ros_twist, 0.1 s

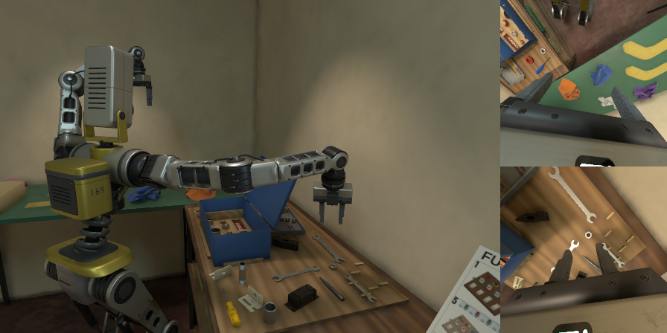R 278 -718 193, 23 1 -97, 20 -98 4, 44. L 360 183 536, 0 0 -100, 0 100 0, 110. Base. Camera -601 -870 549, 87 44 -22, 45 -89 2

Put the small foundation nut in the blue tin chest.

right_twist: {linear: {x: 0.039, y: -0.046, z: -0.219}, angular: {x: 0.11, y: -0.09, z: -0.56}}
right_gripper: {position: 0.044}
left_twist: {linear: {x: 0.000, y: 0.000, z: 0.000}, angular: {x: 0.00, y: 0.00, z: 0.00}}
left_gripper: {position: 0.110}
cmd_vel: {linear: {x: 0.000, y: 0.000}, angular: {z: 0.00}}
